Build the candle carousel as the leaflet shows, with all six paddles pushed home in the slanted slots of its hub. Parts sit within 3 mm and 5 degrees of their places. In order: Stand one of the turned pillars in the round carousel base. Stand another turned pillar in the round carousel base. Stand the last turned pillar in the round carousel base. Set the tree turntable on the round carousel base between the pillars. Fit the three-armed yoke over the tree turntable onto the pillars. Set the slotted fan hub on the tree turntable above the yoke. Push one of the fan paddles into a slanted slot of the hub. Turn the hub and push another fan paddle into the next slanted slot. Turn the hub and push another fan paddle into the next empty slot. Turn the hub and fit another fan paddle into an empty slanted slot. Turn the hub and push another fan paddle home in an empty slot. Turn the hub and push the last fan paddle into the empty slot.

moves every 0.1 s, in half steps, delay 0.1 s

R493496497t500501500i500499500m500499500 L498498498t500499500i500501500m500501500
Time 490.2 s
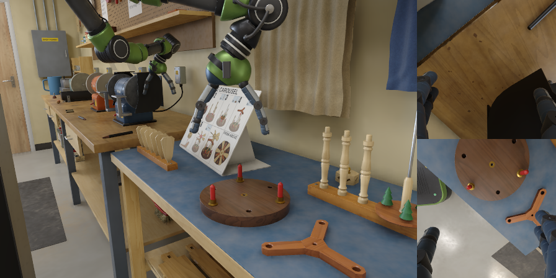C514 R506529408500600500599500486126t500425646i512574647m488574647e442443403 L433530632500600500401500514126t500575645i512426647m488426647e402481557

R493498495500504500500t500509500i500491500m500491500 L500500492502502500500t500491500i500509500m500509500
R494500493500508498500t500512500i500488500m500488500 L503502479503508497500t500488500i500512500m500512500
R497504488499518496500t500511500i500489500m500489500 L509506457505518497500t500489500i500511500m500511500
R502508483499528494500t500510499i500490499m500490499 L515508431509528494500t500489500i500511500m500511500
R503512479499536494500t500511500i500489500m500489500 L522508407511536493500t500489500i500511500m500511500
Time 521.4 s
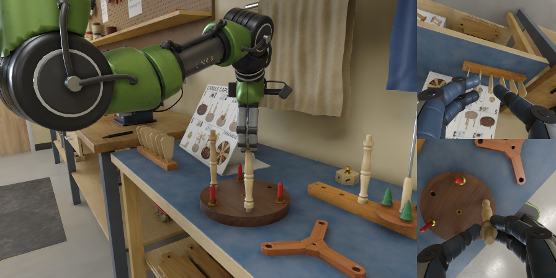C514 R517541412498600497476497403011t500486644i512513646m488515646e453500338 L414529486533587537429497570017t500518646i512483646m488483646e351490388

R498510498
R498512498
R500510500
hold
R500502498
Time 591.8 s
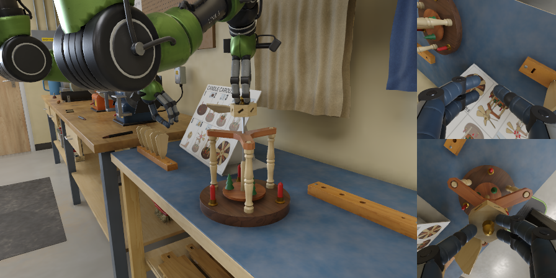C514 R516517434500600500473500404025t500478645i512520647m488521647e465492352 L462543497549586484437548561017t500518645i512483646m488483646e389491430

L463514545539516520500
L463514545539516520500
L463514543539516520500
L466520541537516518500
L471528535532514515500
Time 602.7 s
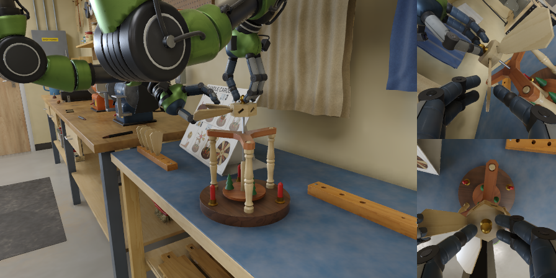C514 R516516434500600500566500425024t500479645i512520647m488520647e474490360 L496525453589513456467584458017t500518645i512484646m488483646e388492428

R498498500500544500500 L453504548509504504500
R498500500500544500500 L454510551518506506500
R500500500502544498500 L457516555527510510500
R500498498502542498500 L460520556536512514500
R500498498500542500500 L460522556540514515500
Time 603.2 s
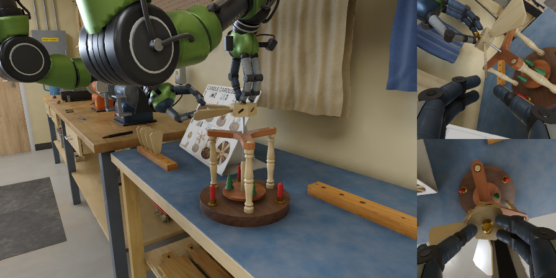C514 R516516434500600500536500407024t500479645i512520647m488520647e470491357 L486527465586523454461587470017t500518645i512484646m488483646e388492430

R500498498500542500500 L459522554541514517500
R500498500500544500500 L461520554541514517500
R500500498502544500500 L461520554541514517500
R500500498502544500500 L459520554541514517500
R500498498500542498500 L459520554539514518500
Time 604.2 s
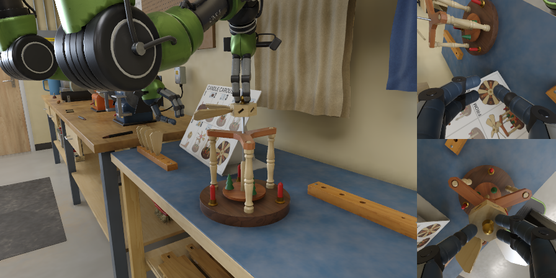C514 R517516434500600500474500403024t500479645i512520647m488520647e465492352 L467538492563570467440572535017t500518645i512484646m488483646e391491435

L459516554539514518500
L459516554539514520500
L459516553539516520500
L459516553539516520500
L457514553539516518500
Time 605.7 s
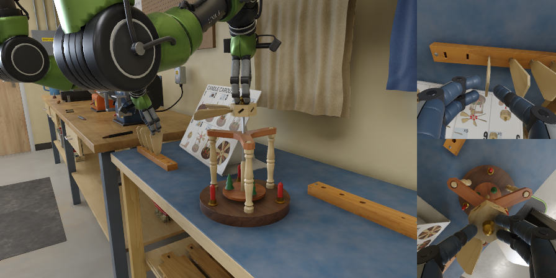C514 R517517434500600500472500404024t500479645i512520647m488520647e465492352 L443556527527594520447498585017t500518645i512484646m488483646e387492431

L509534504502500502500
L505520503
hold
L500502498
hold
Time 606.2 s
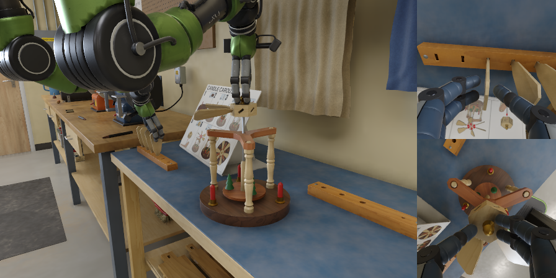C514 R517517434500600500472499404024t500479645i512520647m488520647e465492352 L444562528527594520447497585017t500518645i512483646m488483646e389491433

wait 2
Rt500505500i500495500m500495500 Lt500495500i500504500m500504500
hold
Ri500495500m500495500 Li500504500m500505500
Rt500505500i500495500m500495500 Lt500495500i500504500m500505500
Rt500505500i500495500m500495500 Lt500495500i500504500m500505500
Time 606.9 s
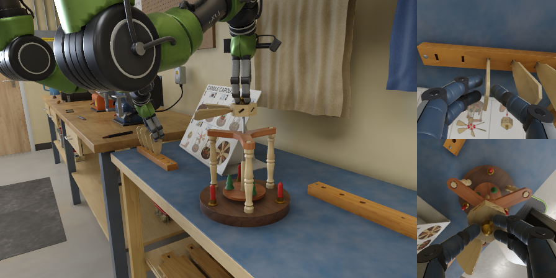C514 R517517434500600500472499404016t500483645i512516647m488516647e465492352 L445562528527594520447497585009t500514645i512487646m488487646e389491433

Rt500504499i500497499m500497499 Lt500495500i500504500m500505500
Rt500510496i500492497m500492497 Lt500495500i500504500m500505500
Rt500514493i500489495m500488495 Lt500501500i500505500m500501500
Rt500512494i500490496m500489496 Lt500495497i500503498m500504498
Rt500511495 Lt500489494i500507496m500508496
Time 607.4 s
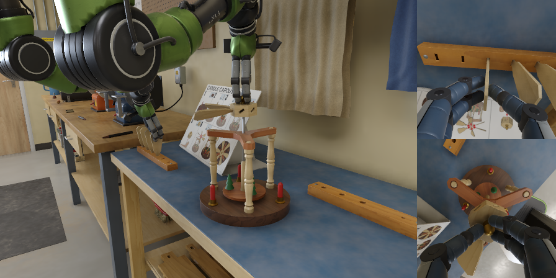C514 R517517434500600500472499404005t500489644i512510646m488512646e465492352 L445562528527594521447497585001t500509646i512491647m488491647e389491433

Ri500492497m500489496 Lt500483491i500510495m500512494
hold
R499498496502498500500 L500496498t500486493
R499498496502494500500 L500488498
R500498498500486500500 L500478498
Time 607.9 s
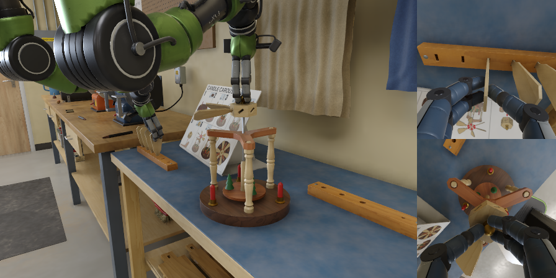C514 R517517434500600500473500404005t500489644i512510645m488512646e465492352 L445562528527594520447497585000t500508644i512491646m488492646e389491433

R498498498500476500500 L500464498
R498498498500468500500 L501454496498498498500
R498498498500464500500 L506450488495498495500
R498498498500462500500t500510496i500494498 L512454479488494492500
R497498497502460500500 L521464466479490488500
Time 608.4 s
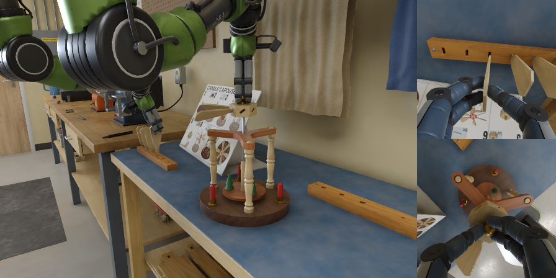C514 R516517434500600500491500400004t500489644i512509645m488512646e466492353 L445554527528594519446499584000t500508644i512491646m488492646e389491432

R497498497502460500500m500490496 L527472459470488486500
R500498498500462500500 L532478452465486483500
R500498498500462500500 L535480447463484482500
R498498498500460500500 L534482443461484480500
R497498497500460500500t500509496i500495498m500491496 L534480443461484480500
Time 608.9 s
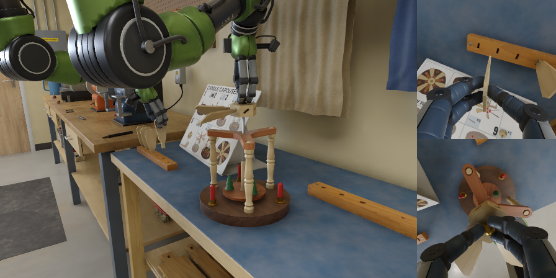C514 R516517434500600500522500403004t500489644i512509645m488511646e468491355 L452548518537593502439523576000t500508644i512491646m488492646e390491434

R497498497500460500500 L535480445461484480500
R497498497500462500500 L535480445461484480500
R498498498500462502500 L533480445461484480500
R498498498500462502500 L532478443461484480500
R500498498500462500500 L532478443461486480500
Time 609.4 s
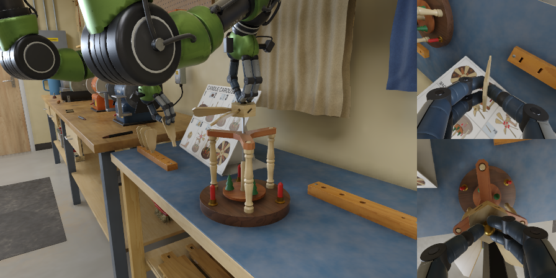C514 R516517434501600500549500413004t500489644i512509645m488512646e471490357 L460544506551584483436550558000t500508644i512491646m488492646e391491436

R499498496500466500500 L532478443461486480500t500487494i500511495
R497498497500474500500 L530478444461486480500
R498498498500482500500 L530478444459486481500
L532478443459486483500
L532476443459486483500
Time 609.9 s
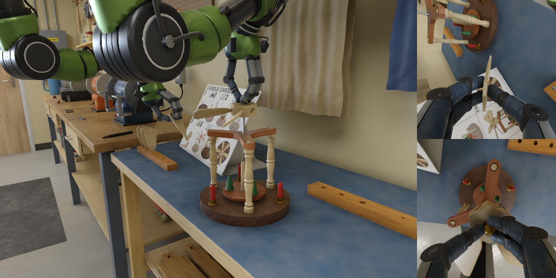C514 R516517434500600500571500429004t500489644i512509645m488512646e474490360 L468538492567565465441576528000t500508644i512492646m488492646e391491436

L532476441461484482500
L530476442461484480500
L530476442461486480500
L530474444459486483500
L530474444459486483500
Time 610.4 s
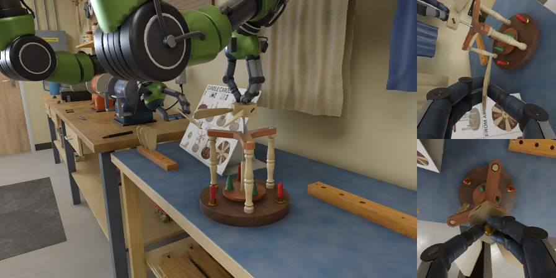C514 R516517434500600500572500430004t500489644i512509645m488512646e474489360 L476532478580542457451587495000t500508644i512492646m488492646e389491433

L528474444459486483500
L529476446461488484500
L531478446466488485500
L534482449475492487500
L534488451484494491500
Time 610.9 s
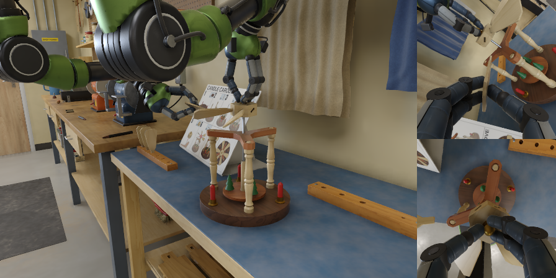C514 R516517434500600500572500430004t500489644i512509645m488512646e474489360 L484526466588518457464586463000t500508644i512492646m488492646e387492429

L535494455
L532498462496498499500
L526498471
L516498482
hold
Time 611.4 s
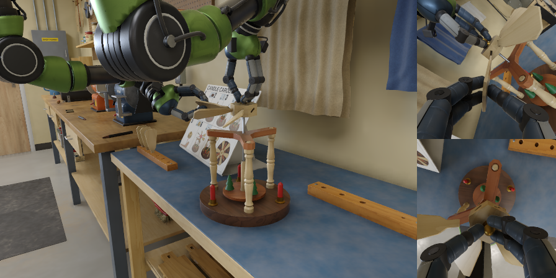C514 R516517434500600500572500430004t500489644i512509645m488512646e474489360 L492525457590512458468584455000t500508644i512492646m488492646e387492427

hold
hold
L500498498502502500500
L503498497502504500500
L509496496504506499500
L511496495503508497500
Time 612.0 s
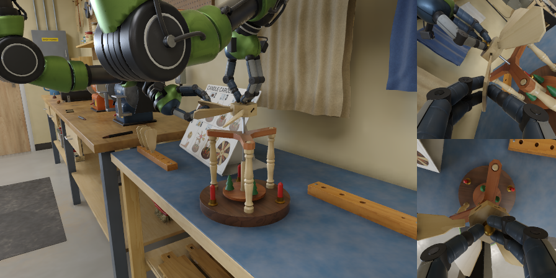C514 R516517434500600500572500430004t500489644i512509645m488512646e474489360 L493525456590512457468584456000t500508644i512492646m488492646e387492427

L509496496503506497500
L509496494504504499500
L506498492
Rm500490495 L506498490
L506500490
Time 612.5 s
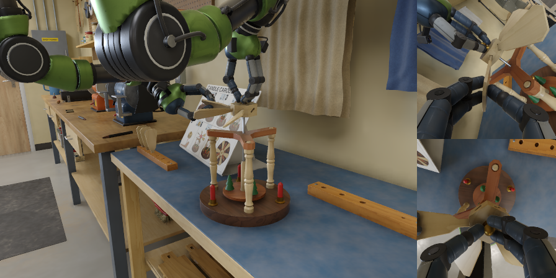C514 R516517434500600500572500430004t500489644i512509645m488512646e474489360 L496524455588512454467586460000t500508644i512492646m488492646e389492429

L508498490
L508498490
Rt500510496i500494498m500489496 L506498488
L506500488
L506500488
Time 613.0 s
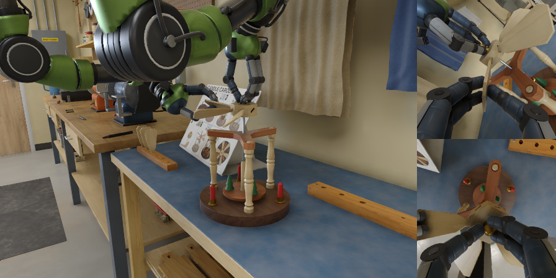C514 R516517434500600500572500430004t500489644i512509645m488511646e474489360 L498524453588512454467586460000t500508644i512492646m488492646e390492429

L506500490t500488495i500512495
hold
R498498498 L498498498
Rt500507497i500494498m500490496
hold
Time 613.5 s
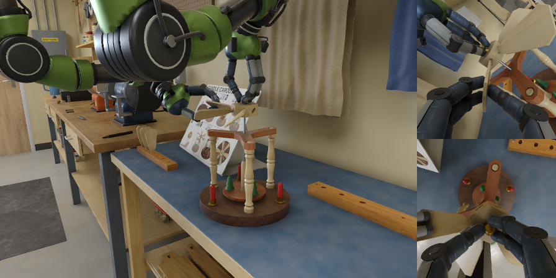C514 R516517434501600500572500430004t500490644i512510646m488512646e474489360 L499524452588512454467586460000t500508644i512492646m488493646e390492429

Rm500489495
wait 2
Ri500495498 Li500511495
Rt500504499i500498499m500495498 Lt500494498i500505498m500505498
Rt500499500i500501500m500501500 Lt500501500i500499500m500499500
Rt500498500i500502500m500502500 Lt500502500i500498500m500498500
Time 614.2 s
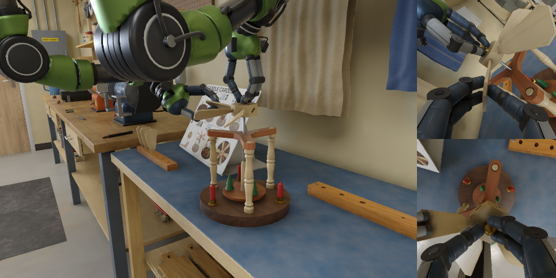C514 R516517434501600500572500430005t500489644i512510646m488512646e474489360 L498524452588512454467586460000t500508645i512492646m488492646e390492429

Rt500497500i500503500m500503500 Lt500503500i500497500m500497500
Rt500496500i500504500m500503500 Lt500504500i500497500m500497500
R500500498t500493500i500509500m500506500 Lt500507500i500494500m500494500
Lm500494500
Rt500495501
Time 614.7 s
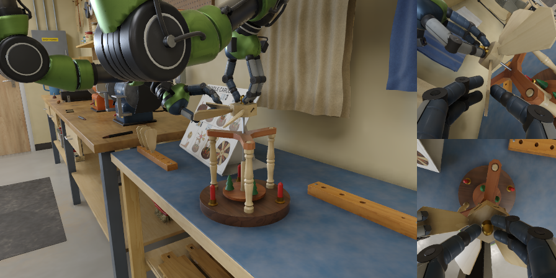C514 R516517434500600500572500430017t500483644i512516646m488518646e474489360 L498524452588512454467586460011t500515645i512487646m488487646e390492429

Rt500497501i500503501
Li500499500
R498496498 L500500498
R498494498500502500500t500499500 L497502497t500501500
R498492498500510500500 L494502501
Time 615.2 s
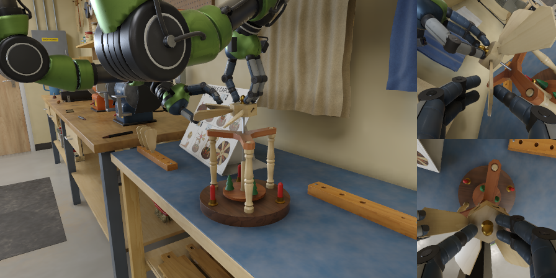C514 R516516434500600500572500430024t500479645i512521647m488521646e474489360 L499524451588512454467586460016t500517645i512484646m488484646e390492429

R500494498500522500500 L487502507
R500496498500532500500 L478500519
R498498500500538500500 L466498532
R498498500500540500500 L457500545502502502500
R498498500500542500500 L452504552509504504500
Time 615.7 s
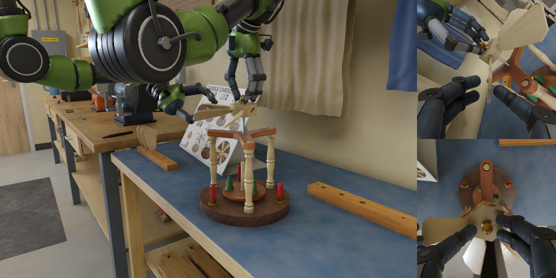C514 R516516434500600500556500417025t500478645i512521647m488521646e473490359 L494525456588512454467586460017t500518645i512484646m488484646e389492429

R500498500502542498500 L452510558520506506500
R500500500502542498500 L453516562529510510500
R500500498500542500500 L454520566536512512500
R500498498500542500500 L454520568539512516500
R500498498500542500500 L452522566540512515500
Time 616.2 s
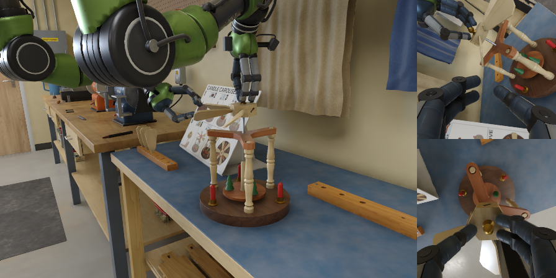C514 R516516434500600499525499403025t500478645i512521647m488521646e469491355 L483528470583527452459589479017t500518645i512484646m488483646e390491433

R498498498502542500500 L452522566540512515500
R498500498502542500500 L452520566540514515500
R500498498500540500500 L452518568540514515500
R500498498500540500500 L452520566539512518500
R500500498500542500500 L452520566539512518500
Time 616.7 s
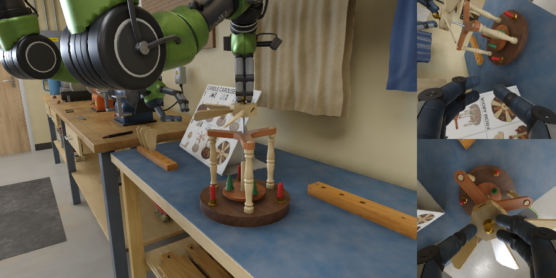C514 R516516434500600500492500400025t500478645i512521647m488521646e466492353 L472534486574551456449585512017t500518645i512484646m488483646e391490437

R500502498500534498500 L452518566539514518500
R500504498500522498500 L452516566540514515500
R500504498 L452516566540514515500
R500504498500504500500 L451516565539512516500
L449516565539512518500
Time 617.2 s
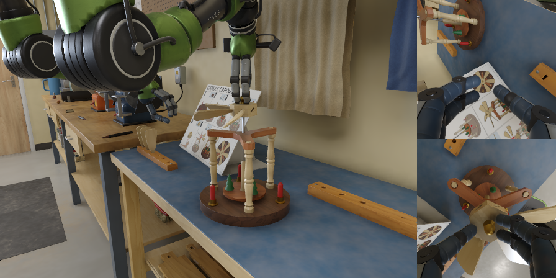C514 R517516434500600500472500404025t500478645i512521647m488521646e465492352 L462539501563570466442571539017t500518645i512484646m488483646e391490439

L449516565539514518500
L449516565539514518500
L449516565539514518500
L449516565539512518500
L449514565539514518500
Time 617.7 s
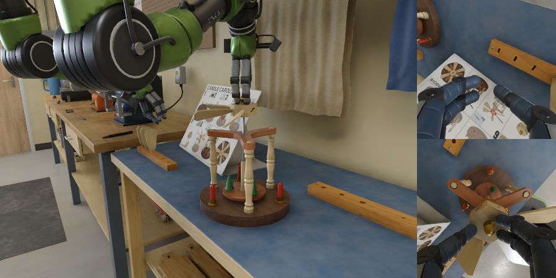C514 R517517434500600500472500404025t500478645i512521647m488521646e465492352 L450543517549585483440547564017t500518645i512484646m488483646e391490439

L449514563539514518500
L449514563539514518500
L454522558537512516500
L463530552530510516500
L476540538523508511500
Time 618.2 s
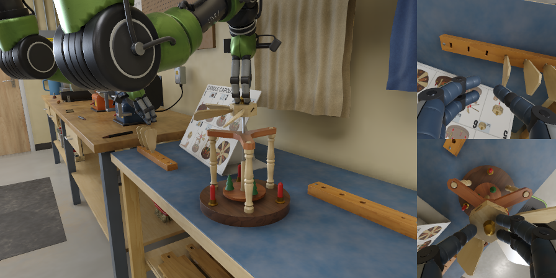C514 R517517434500600500472500404025t500478645i512521647m488521646e465492352 L437548534535593507444515582017t500518645i512484646m488483646e389490438

L490546527516506507500
L502548516
L510546510504500501500
Rt500500501 L513538505
L509528502
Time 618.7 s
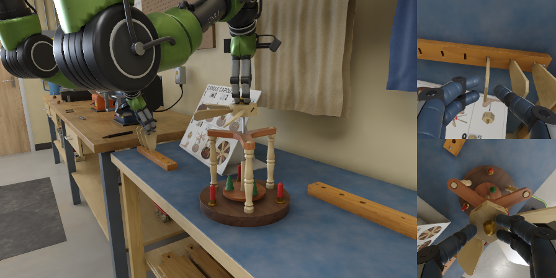C514 R517517434500600500472500404025t500478645i512521647m488521646e465492352 L436559540531594514447505584017t500518645i512484646m488483646e390490440

L506516501
hold
hold
hold
Rt500500499
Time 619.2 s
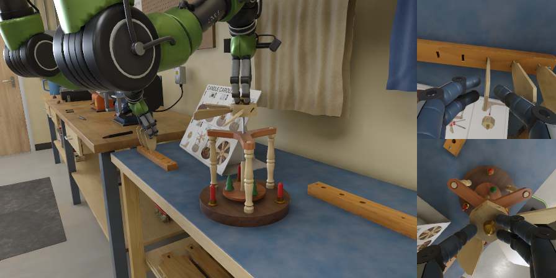C514 R517517434500600500472500404025t500479646i512521647m488521646e465492352 L437562540531594515446505584017t500518645i512484646m488483646e391489442

hold
hold
R499500496
hold
Rt500499500
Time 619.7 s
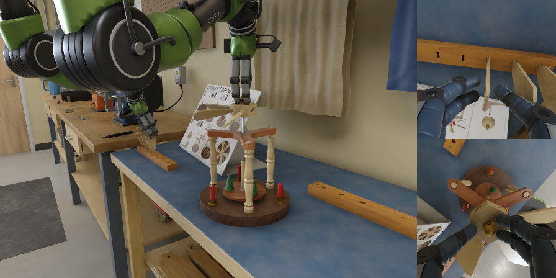C514 R517517434500600500472500404025t500479645i512521647m488521646e465492352 L437562540531594515446505584017t500518645i512484646m488483646e391489442

hold
hold
hold
Rt500504500i500494499m500495500 Lt500496500i500504500m500504500
Rt500510500i500494500m500490500
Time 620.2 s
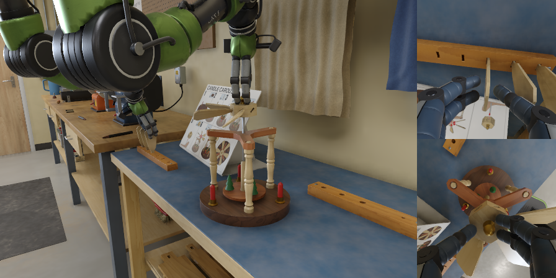C514 R517517434500600500472500404025t500478645i512520647m488520646e465492351 L437562540531594515446505584017t500518645i512484646m488483646e391489442

Rm500495500 Lm500504500
Rt500504500i500495500m500495500 Lt500496500i500504500m500504500
Ri500499500m500499500 Lt500496500i500504500m500504500
Rt500506498i500494498m500493498 Li500504500m500504500
Rt500512495i500490496m500490496 Lt500496500i500504500m500504500
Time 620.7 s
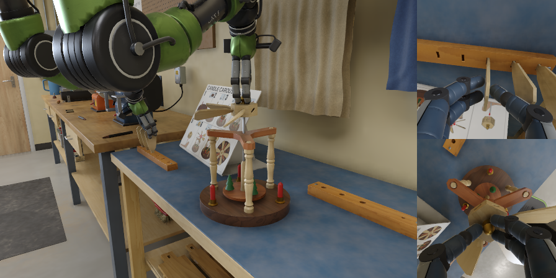C514 R517517434500600500472500404011t500486645i512514647m488513647e465492351 L437562540531594515446505584005t500512645i512489646m488489646e391489442

Rt500515493i500488495m500487495 Lt500496500i500504500m500504500
Rm500489496 Lt500501500i500504500m500505500
R500498498 Lt500498499i500502499m500502499
Rt500511495 Lt500491496i500506497m500506497
Ri500490496m500491496 Lt500484492i500509495m500509495
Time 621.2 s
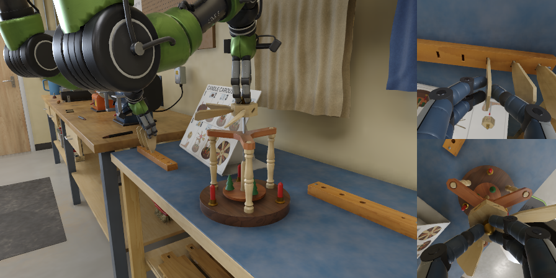C514 R517517434500600499472499404005t500489644i512512646m488510646e465492351 L437562540531594515446505584001t500511645i512493646m488493647e391489442

L498496498t500484492i500510495m500510495
R500498498500496500500 L498490498i500511495m500511495
R500498498502490500500 L498482498t500486494
R500498498502482500500 L500468498
R498498498500474500500 L500456498
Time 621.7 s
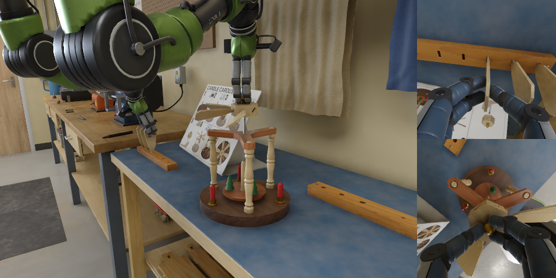C514 R517517434500600500475500403005t500489644i512512646m488510646e465492352 L437560540531594515446505584000t500509644i512493646m488493646e391489441

R498498498500468500500 L505450493496498499500
R498498498500464500500 L511454483491496496500
R500498498500464500500 L521462468484492491500
R499498496500464500500 L531470454475490487500
R499498496500464500500 L536476442467486483500
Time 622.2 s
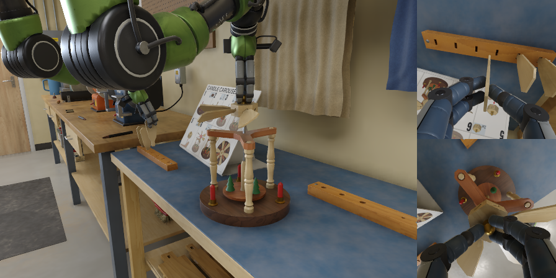C514 R517517434500600499501499400005t500489644i512512646m488510646e466492353 L440550537534594509444512582000t500508644i512493646m488493646e390490440

R497498497502464500500 L541480435463486482500
R498498498502464500500 L542482433463486482500
R498498498500464500500 L544480432463486482500
R500498498500464500500 L542480433461484480500
R500498498500464502500 L542480433461484480500
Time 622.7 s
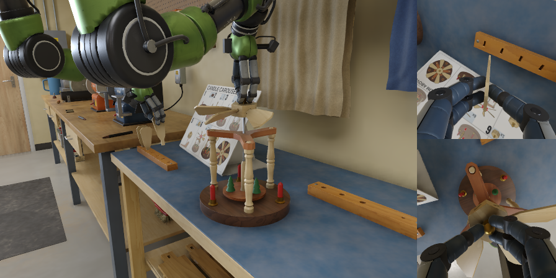C514 R516517434501600500530500405005t500489644i512512646m488510646e469491355 L449546522547588489439542567000t500508644i512493646m488493646e391490441

R500498498500464502500 L542478433461484480500
R497498497500464500500 L542478431461486482500
R497498497500464500500 L542478431461486482500
R497498497500464500500 L540478431461486482500
R500498498500466500500 L540478431461486482500
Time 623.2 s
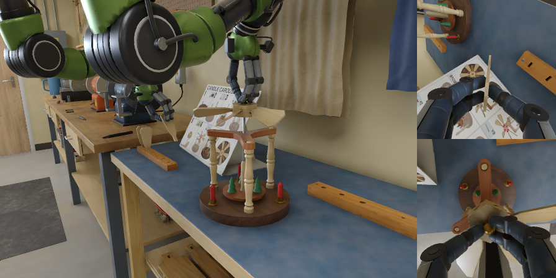C514 R516517434500600500556500417005t500489644i512512646m488510646e472490358 L460541506562573471440568542000t500508644i512493646m488493646e392490440

R500498498500468500500 L540478431461486482500
R500498498500476500500 L539478429461486482500
R498498498500484500500 L539478429459486483500
L539476429459486483500
L538476432461486482500
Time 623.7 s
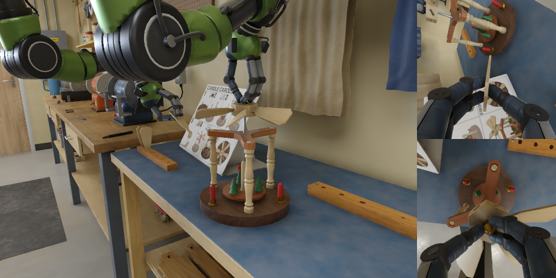C514 R516517434501600500571500430005t500489644i512512646m488510646e474489360 L470536490574553459447584512000t500508644i512493646m488493646e391490438

L538474432461486482500
L538474432461486482500
L537474430460486485500
L538474432460486485500
L536476432461488484500
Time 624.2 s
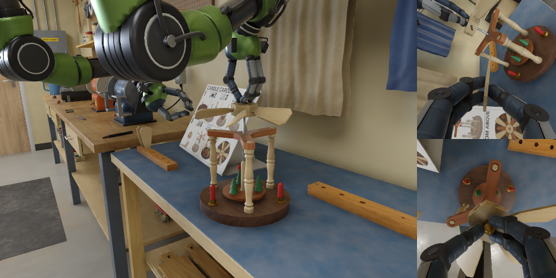C514 R516517434500600500572499430005t500489644i512512646m488510646e474489361 L479529474585529456458588479000t500508644i512493646m488493646e389491433

L537476436466488485500
L536482441475492489500
L537486448484494493500
L537492455491498496500
L534496461
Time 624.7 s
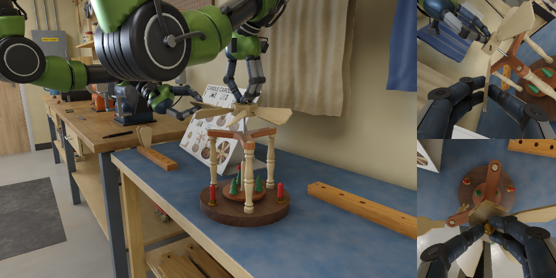C514 R516517434500600500572499430005t500489644i512512646m488510646e474489361 L487525462590513458468585458000t500508644i512493646m488493646e387492428

L526500469
L516500480
L508498488
L501498496
hold
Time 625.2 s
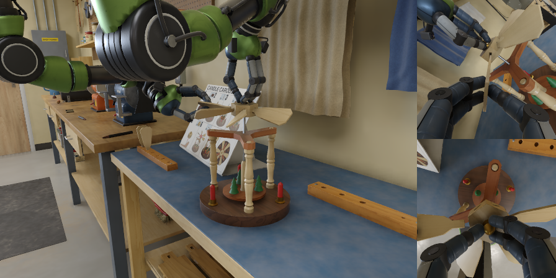C514 R516517434500600500572499430005t500489644i512512646m488510646e474489361 L493525456590511458469584456000t500508644i512493646m488493646e387492427

hold
hold
hold
hold
R498496498
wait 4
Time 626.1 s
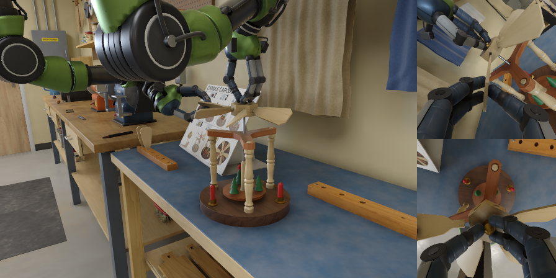C514 R516517434500600500572499430005t500489644i512512646m488510646e474489361 L493525456590511458469584456000t500508644i512493646m488493646e387492427

L499498496
L503496493502498502500
L504494491503498503500
L506492490503498505500
L506494490
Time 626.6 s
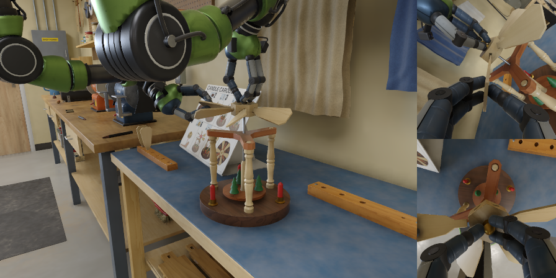C514 R516517434500600500572499430005t500489644i512512646m488510646e474489361 L494524455590513458468584457000t500508644i512493646m488493646e387492427

L506496490
L506498490500500502500
L506498490
L508498490
L508498490
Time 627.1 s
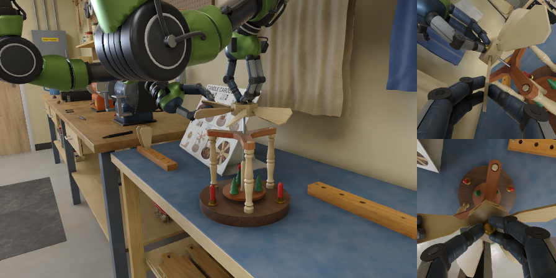C514 R516517434500600500572499430005t500489644i512512646m488510646e474489361 L496524453590515459466584458000t500508644i512493646m488493646e387492426

L508498490
L506498490
L506500490
L506500490
L506498490
